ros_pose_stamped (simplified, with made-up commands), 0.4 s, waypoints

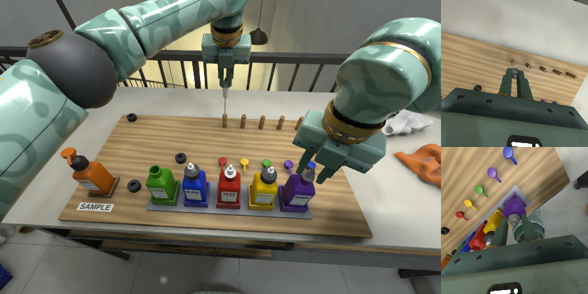R 383 -171 161, 0 0 -100, -51 -86 0, 29. L 658 4 195, 21 0 -98, -2 -100 0, 12. Base. Head 2 50. Camera 189 2 464, 64 2 -77, 4 -100 0
right_pose: {position: {x: 0.3826, y: -0.1714, z: 0.1612}, orientation: {x: -0.964, y: 0.266, z: 0.002, w: 0.001}}
right_gripper: {position: 0.0290}
left_pose: {position: {x: 0.6578, y: 0.0042, z: 0.1954}, orientation: {x: 0.995, y: -0.008, z: 0.104, w: 0.001}}
left_gripper: {position: 0.0118}
base: {forward: 0.0000, left: 0.0000, turn_left: 0.000}
head: {pan: 0.036, tilt: 0.874}

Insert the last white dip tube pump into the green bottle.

right_pose: {position: {x: 0.3819, y: -0.1709, z: 0.1739}, orientation: {x: -0.970, y: 0.242, z: -0.001, w: -0.002}}
left_pose: {position: {x: 0.5896, y: 0.0409, z: 0.2612}, orientation: {x: 0.995, y: -0.008, z: 0.104, w: 0.001}}
left_gripper: {position: 0.0096}
base: {forward: 0.0002, left: 0.0002, turn_left: 0.001}
head: {pan: 0.032, tilt: 0.873}
